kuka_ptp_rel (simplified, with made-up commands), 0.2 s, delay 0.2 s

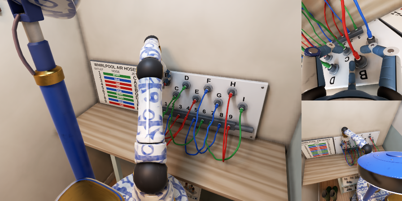R joints -25 35 4 59 -12 78 -4, 599 230 1165, 20 -8 -98, 82 56 12, 45, tips 0 -31 134, 27 15 134, -26 16 134. Torso joints 580. Base. Camera -290 -242 1655, 73 46 -50, 49 -87 -7

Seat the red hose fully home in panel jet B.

PTP_REL {A1 -0.16, A2 -8.05, A3 0.33, A4 7.65, A5 0.38, A6 0.52, A7 0.63}
GRIP(66.8)
